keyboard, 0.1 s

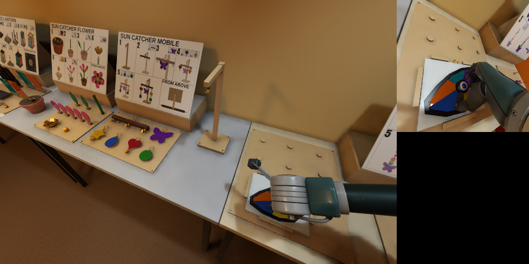R 259 523 221, -1 100 -1, 82 2 58, 24, tips 17 19 107, 17 74 108, 7 43 74, -10 41 66, -21 39 60. Base. Camera 537, 0 70 71, 100 0 0

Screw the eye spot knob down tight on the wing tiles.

> q7
